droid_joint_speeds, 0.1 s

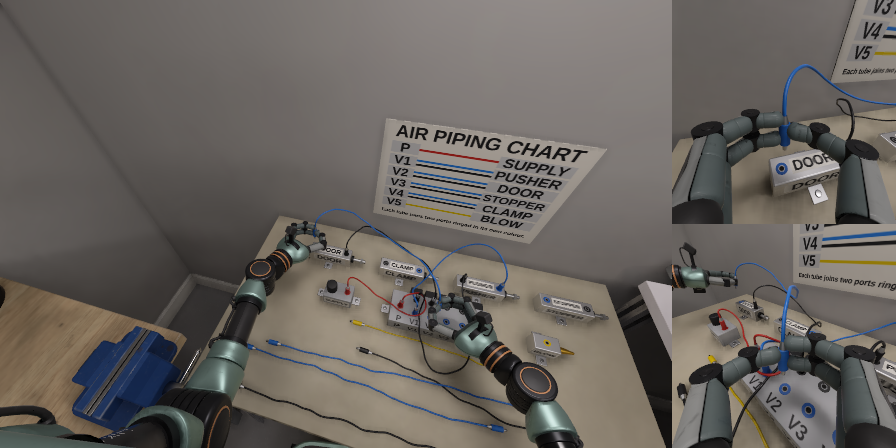R joints -22 19 101 99 -30 2, 476 -205 116, 80 54 -25, 56 -83 0, 3, tips 0 -11 128, 12 8 130, -12 10 130. L joints 12 -2 68 81 -25 2, 676 120 114, 88 -43 -22, -44 -90 0, 4, tips 0 12 128, 12 -9 129, -12 -10 130. Torso joints 810. Base. Camera 130 7 769, 66 7 -75, 10 -100 0

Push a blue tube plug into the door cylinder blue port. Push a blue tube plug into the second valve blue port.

[0.15, -0.19, -0.48, 0.51, -0.18, -0.72, 1.00, 0.000, 0.000, 0.000, 0.000, 0.000, 0.000, 0.000, 0.000, 0.000, 0.12, 0.00, -0.41, 0.69, 0.00, -0.75, 1.00, 0.000, 0.000, 0.000, 0.000, 0.000, 0.000, 0.000, 0.000, 0.000, 0.000, 0.000, 0.000, 0.00]
